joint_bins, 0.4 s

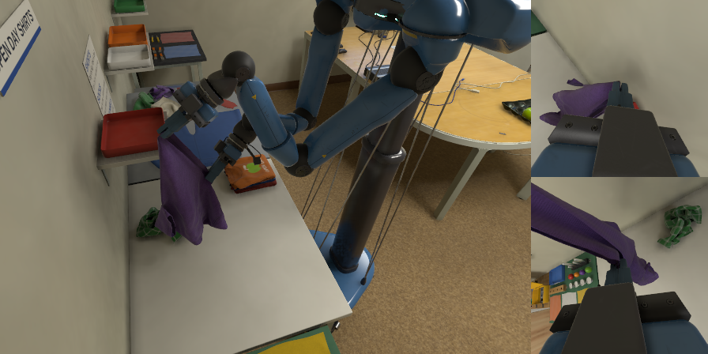R joints -30 8 112 -8 -69 43, 569 37 350, 73 27 -63, -4 -90 -44, 4. L joints -14 38 118 -14 -100 56, 669 125 600, 82 4 -57, 46 -63 62, 3. Torso joints 836. Base. Camera 652 769 1023, -25 -69 -68, -95 32 3

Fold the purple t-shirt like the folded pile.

135 121 156 175 103 118 15 168 121 140 209 129 98 0 128 128 128 128
